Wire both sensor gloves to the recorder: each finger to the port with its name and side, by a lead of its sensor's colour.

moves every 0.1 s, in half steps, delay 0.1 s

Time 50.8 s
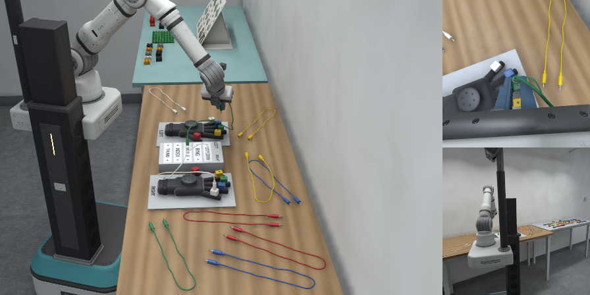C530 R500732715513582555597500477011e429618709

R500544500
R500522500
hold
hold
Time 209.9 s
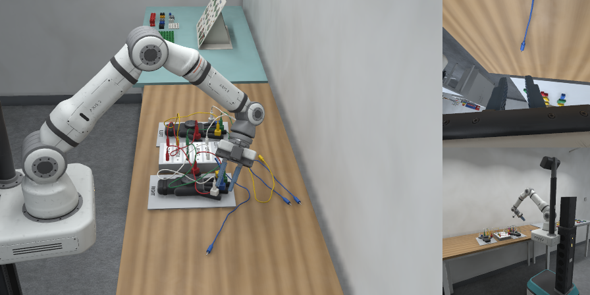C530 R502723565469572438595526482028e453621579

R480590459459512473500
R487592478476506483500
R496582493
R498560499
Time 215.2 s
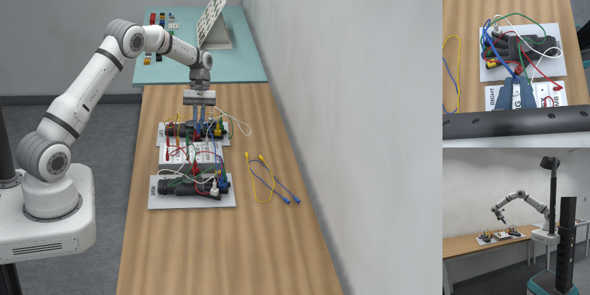C530 R482721652498582443400496497010e431628619

R498592511501510496500
R499568502
R500546500500500500500
R500522500
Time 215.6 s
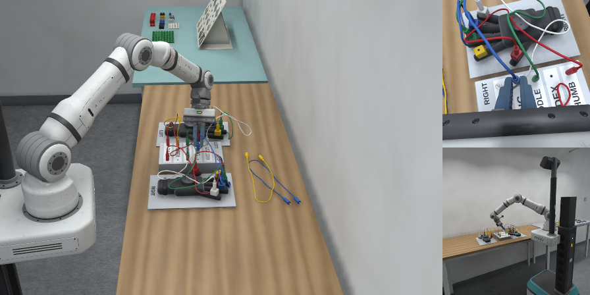C530 R481739655497582443400500506010e435640626

hold
hold
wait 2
R500502498
R500506498
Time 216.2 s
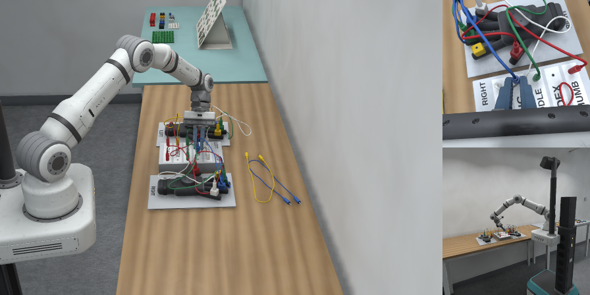C530 R481741655497582442400500506010e436642626

R500510498
R500512500
R498512500
R498510500
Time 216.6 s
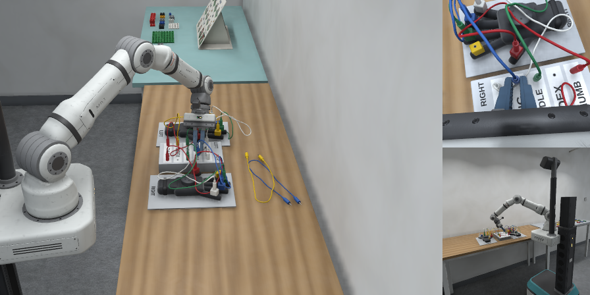C530 R481743654497582442400500506010e436643627

R500510500
R500512500
R500512500
R500514500
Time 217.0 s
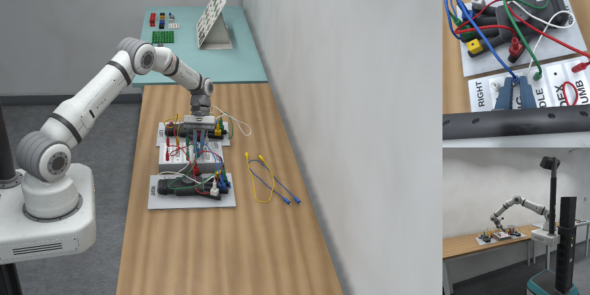C530 R481745655497582442400500506011e436644627

R500516500
R500516500
R500516500
R500520500
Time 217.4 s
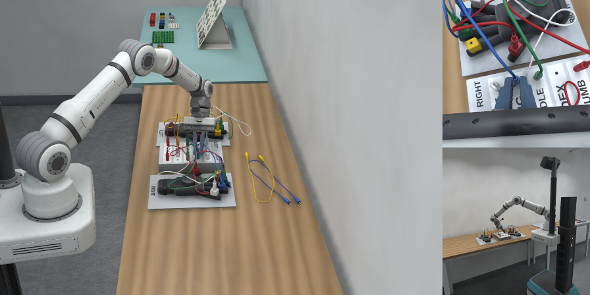C530 R481746655497581442400501506010e437646628

R500524500
R500526500
R500530500
R502500501502500500500
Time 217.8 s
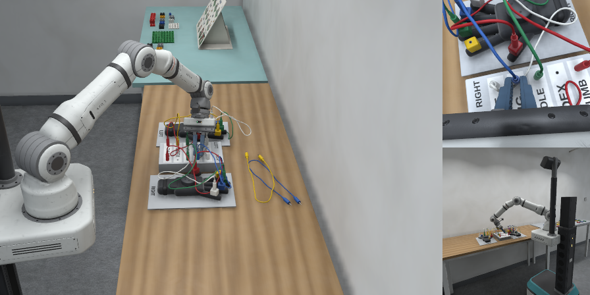C530 R481747655497581441400501506011e437647628

R502498500
hold
hold
hold
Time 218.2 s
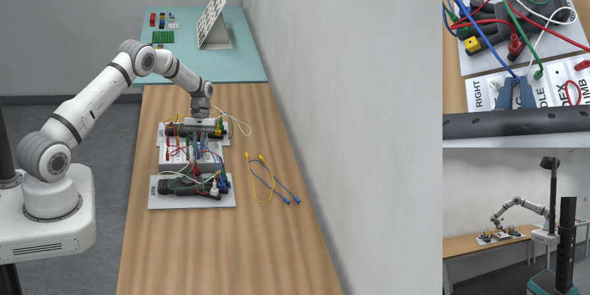C530 R481747655497581442400501506010e437646628

hold
R500494500502500500500
R500486500
R500476500
R500468500
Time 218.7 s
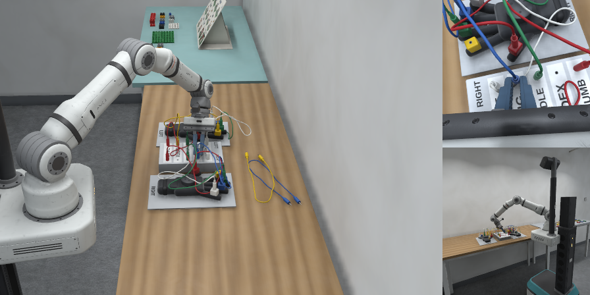C530 R481746655497582443400500506010e437645627

R500462500
R500454500
R500446502
R500448508
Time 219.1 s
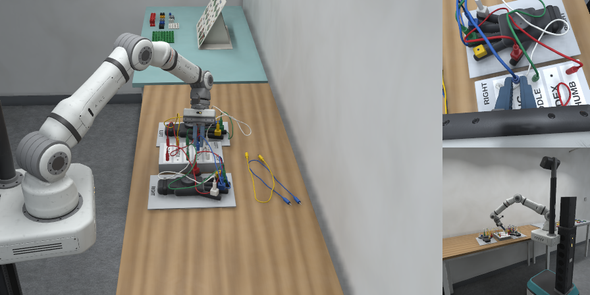C530 R481737655497582443400501506010e435640626

R500458518
R501474529
R501490533
R501502533
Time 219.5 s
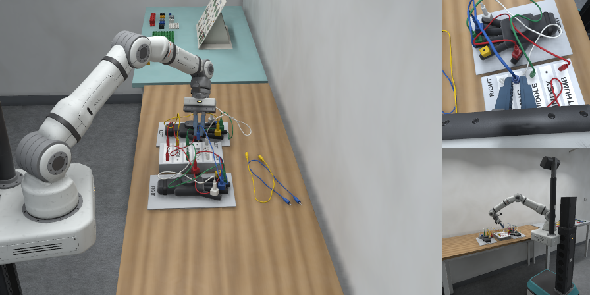C530 R481729659497582443400501506010e434638625

R499504521
hold
hold
hold
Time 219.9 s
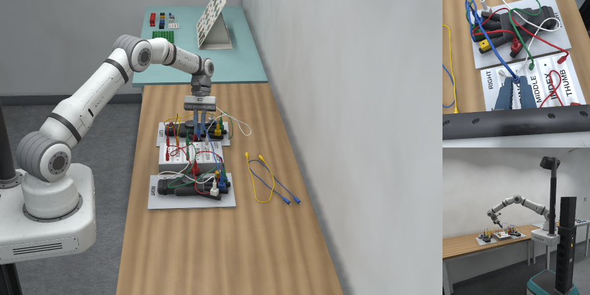C530 R481730663497582443400501506010e434642628

R502518500
R502538500
R500552500
R500552498
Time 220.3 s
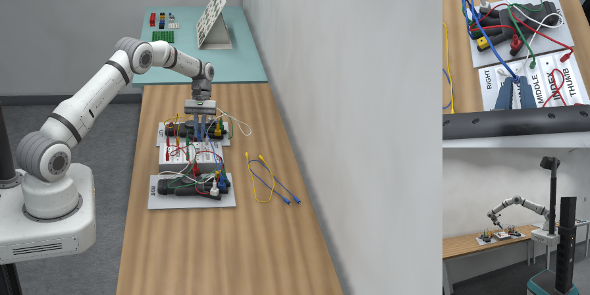C530 R482735663497582443400501506010e435644629

R498544492
R499534486
R499518478
R497506472
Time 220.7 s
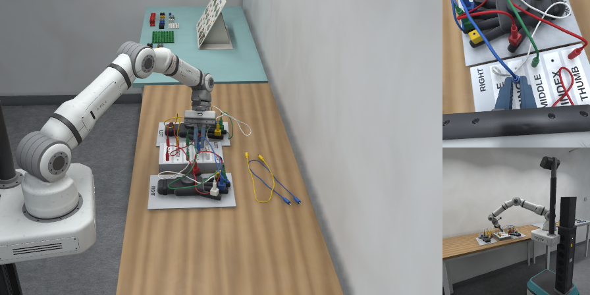C530 R481744661497582442400501506010e436648630

R499500467
R498500466
R499498467
R499498471
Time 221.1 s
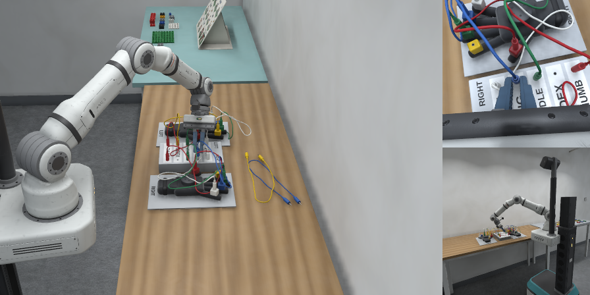C530 R481744654497582443400501506010e436643627

R499498478
R498500484
hold
hold
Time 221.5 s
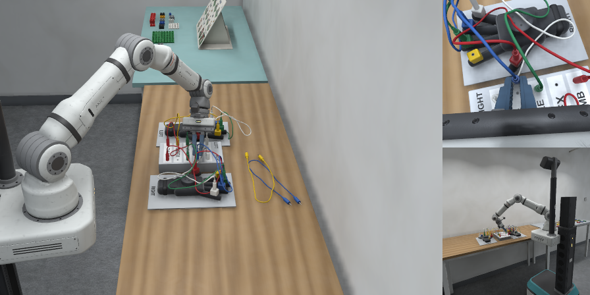C530 R481744649497582443400501506010e436640625

R500498510
R501496520
R502494524
R501492520
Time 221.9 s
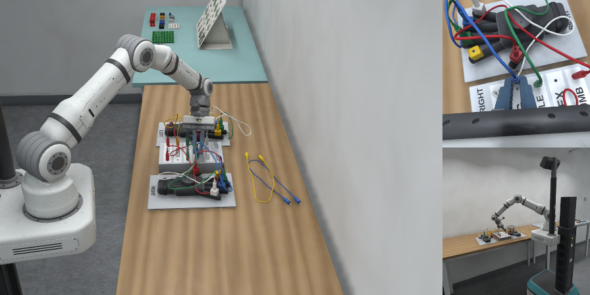C530 R481744652497582443400501506010e436641625

R501492512
hold
hold
hold
hold
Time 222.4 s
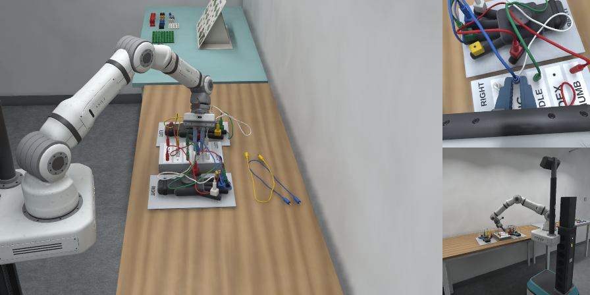C530 R481743654497582443400501506010e436642627

R498506499
R497510497
R499508488
R501504479
R502500473
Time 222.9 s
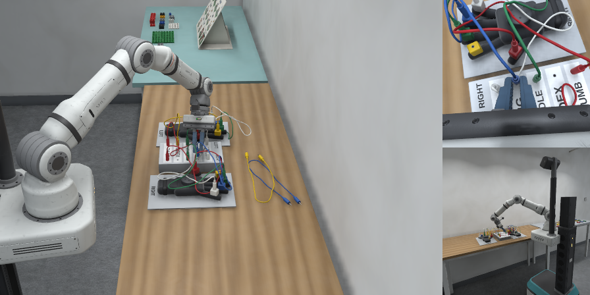C530 R481744653497582442400501506010e436642626

R500500473
R502500475
R503500479
R503498487
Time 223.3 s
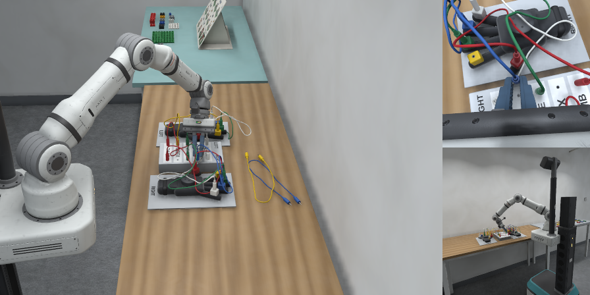C530 R481744648497582443400501506010e437639624

R500498498
R497498515
R496498528
R496496534
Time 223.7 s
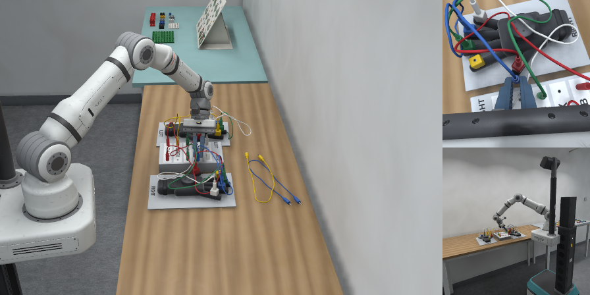C530 R481744647497582443400501506010e437639624

R497494531
R499494523
R501494514
hold
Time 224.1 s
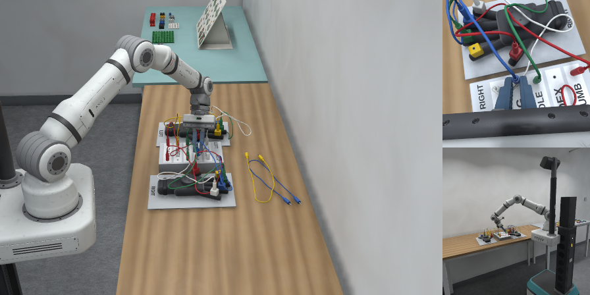C530 R481743654497582443400501506010e436642626

hold
hold
R498504500
R499508502
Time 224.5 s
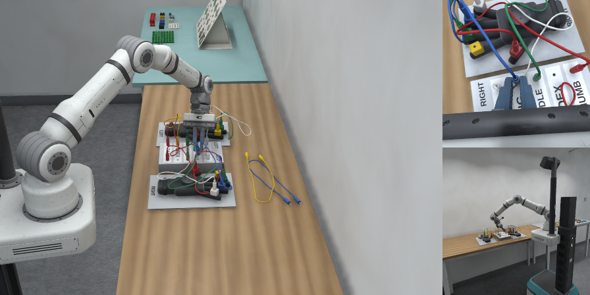C530 R481743654497582443400501506010e436643627

R496506511
R495502522
R490502529
R489502531
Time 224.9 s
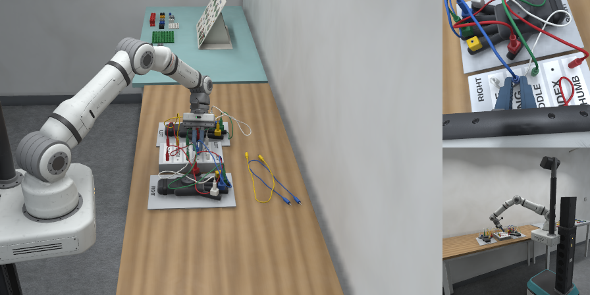C530 R480744658497582443400501506010e436645628

R491500531
R494498526
R497500515
R500500502
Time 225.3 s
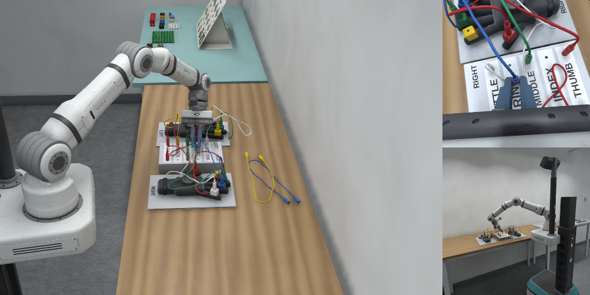C530 R479744664497582443400501506010e435649631

R504500483
R509498467
R511494460
R510492463
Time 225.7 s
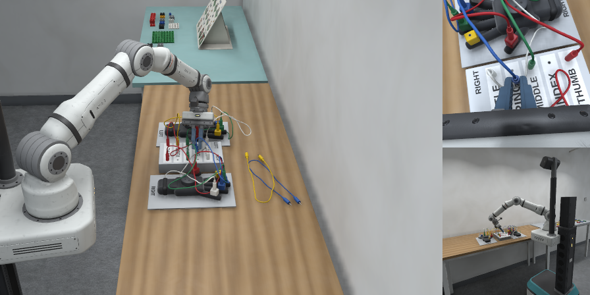C530 R480744659497582443400501506010e435647630

R504492474
R501496485
R501498496
hold
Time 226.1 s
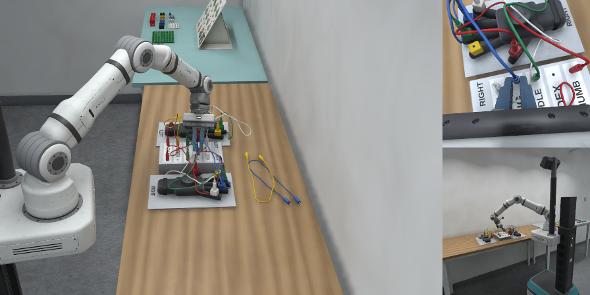C530 R481743654497582443400501506010e436642627

R500498500
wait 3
R500500500
R500504500
R500508500
R500510500
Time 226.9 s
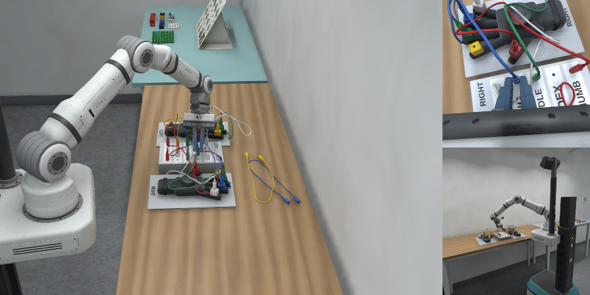C530 R481743654497582443400501506010e436643627

R500510500
R500510500
R500510500
R500512500
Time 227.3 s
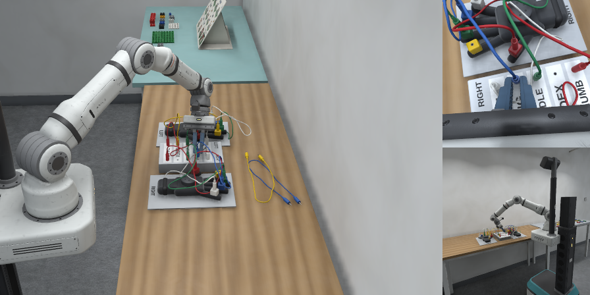C530 R481745655497582443400501506010e436644627

R500514500
R500516500
R500514500
R500518500
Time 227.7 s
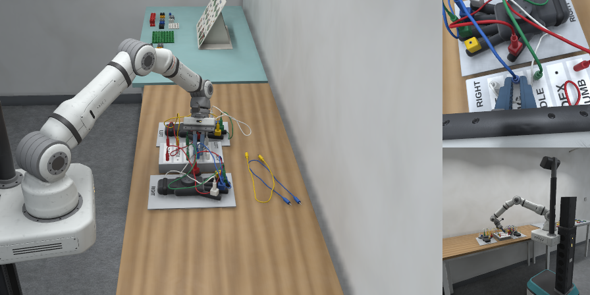C530 R481747655497582442400501506010e437645628

R500522500
R500524498
R500522498
R500528498
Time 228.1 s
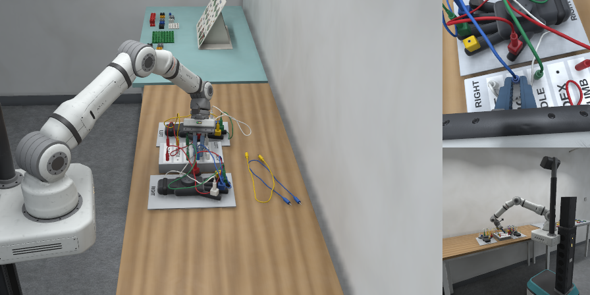C530 R481748655497581442400501506010e437647628

R502502501500500500500
R500500500
R500500500
hold
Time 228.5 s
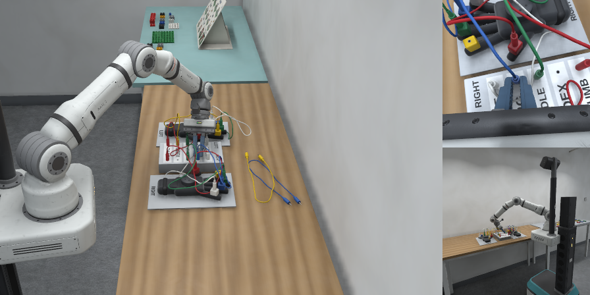C530 R481748655497581441400501506011e437647628

hold
hold
R500500500502500501517
hold
hold
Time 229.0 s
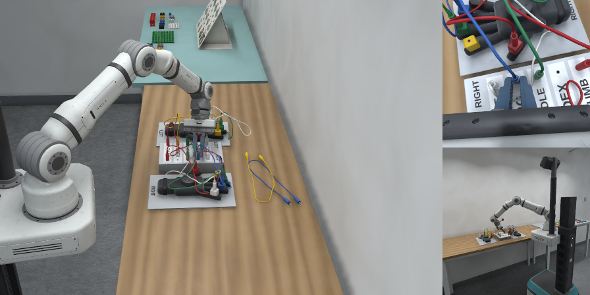C530 R481748655497582443400500506015e437646628

R500498500
R500496500
R500482510
R500464525
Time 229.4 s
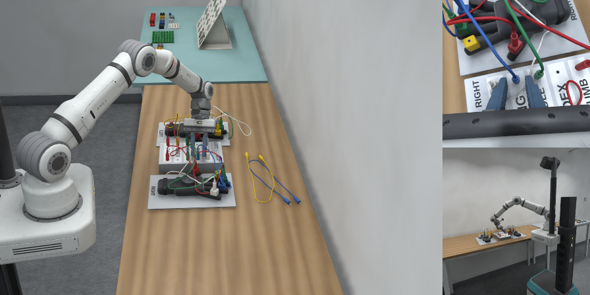C530 R481748655497582443400500506027e437646628

R501442541
R502424553
R506412562507498504500
R509410566517496510500
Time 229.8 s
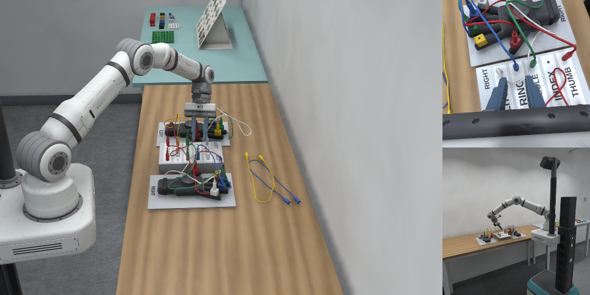C530 R482734664496582443400500506028e435646629

R519420555536492520500
R530436542554490528500
R543452527565490532500
R553464514569492531500
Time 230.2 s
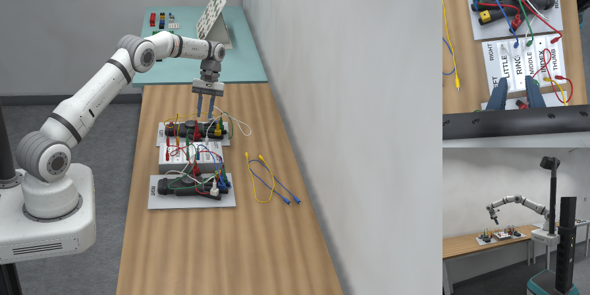C530 R487718675485594470401483497028e437641625

R558476503570494527500
R560486492571496522500
R562494485574502516500
R568498482574508509500
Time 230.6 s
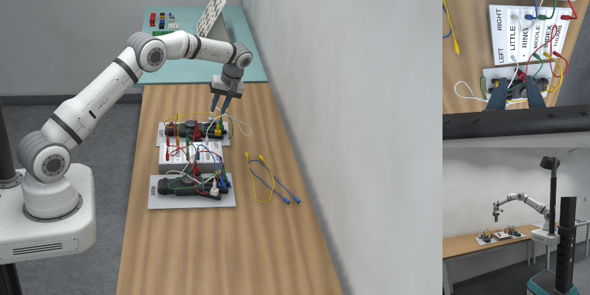C530 R499714675468593518406471480028e447634610

R573506477572514500500
R576518474568522492500
R578540473560530484500
R576564472549534480500
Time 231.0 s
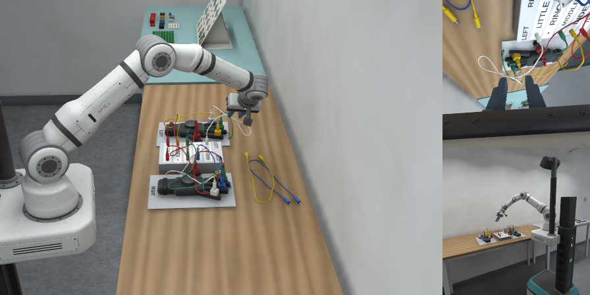C530 R514716670475571566403485480028e455631595

R558594476531530482500
R538616485515524486500
R517612494
R503594497501504498500
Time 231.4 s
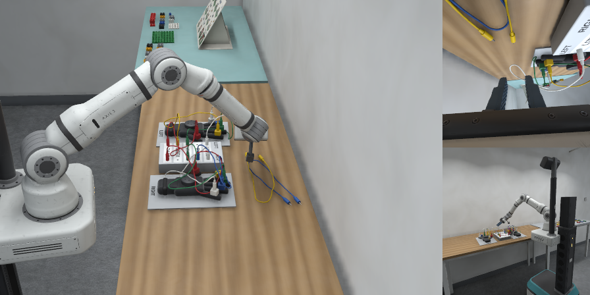C530 R525737666497558582400499497028e462639590

R500568500
R498548500
R498524500
hold
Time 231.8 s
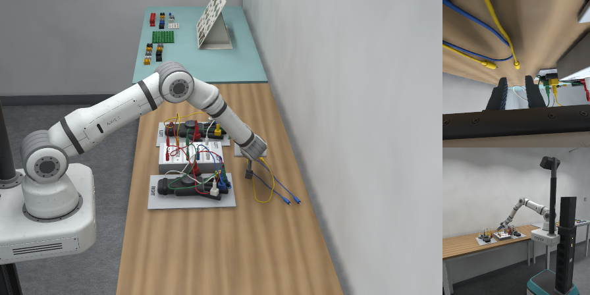C530 R525751666498557582400500498028e467649592

hold
hold
hold
R498510517
R496520534500498500500
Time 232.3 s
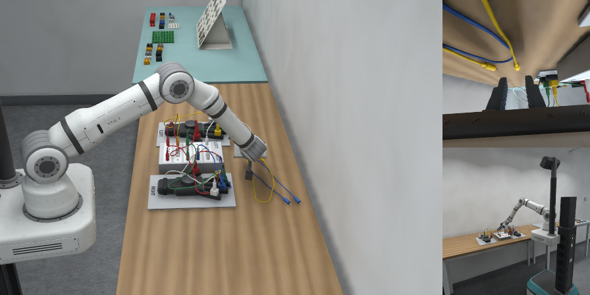C530 R525751666498557582400500498028e467650592

R494526546
R496524544500498500500
R498524533500498500500
R499524521
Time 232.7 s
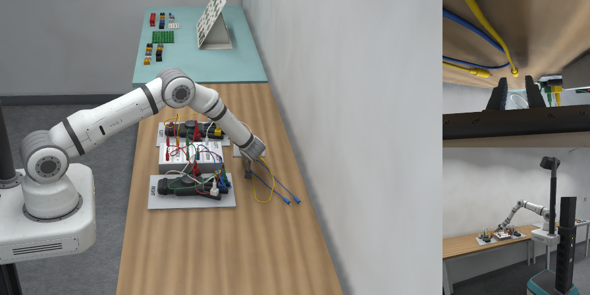C530 R524756675496558582400499496028e467656597

R500516508
R499508504500500500472
hold
hold
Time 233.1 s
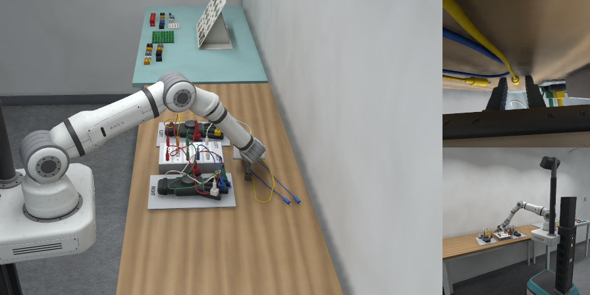C530 R524759677496558582400499496023e468660599

hold
hold
hold
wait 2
R500478498
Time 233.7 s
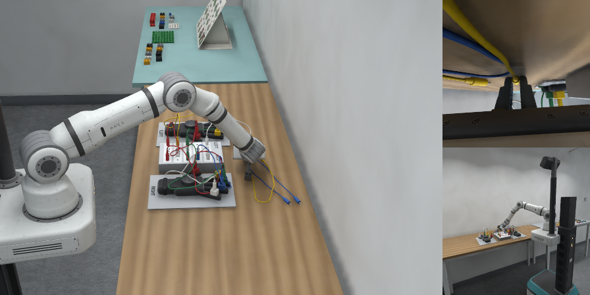C530 R524760677496558582400499496011e468660599

R500452500
R500420500
R498398500
R493380497
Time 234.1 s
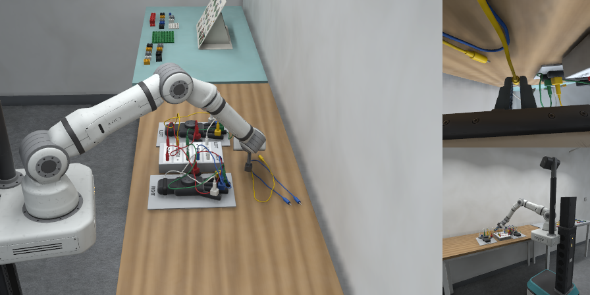C530 R524747677497558582400499496011e466653598

R483372496498498500500
R458378489488490509500
R430396483475482518500
R408426474460480524500
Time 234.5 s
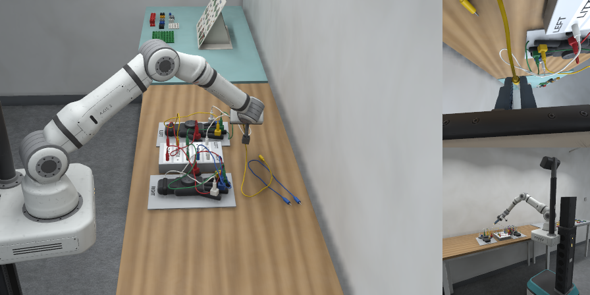C530 R518721676491562578400495492011e457634595

R396454467447480527500
R395476465438484523500
R399490462430490516500
R405498461426494507500
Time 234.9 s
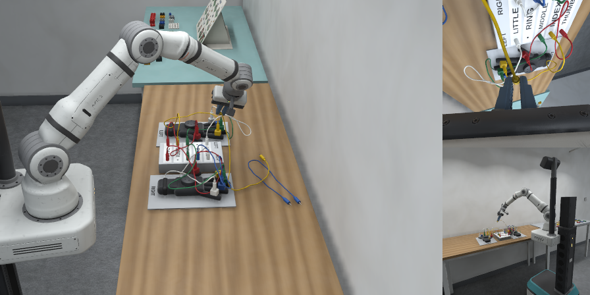C530 R497712669470584546404473487011e446622596

R408500460423496497500
R415504460425498489500
R419510460426498482500
R423524463427496476500
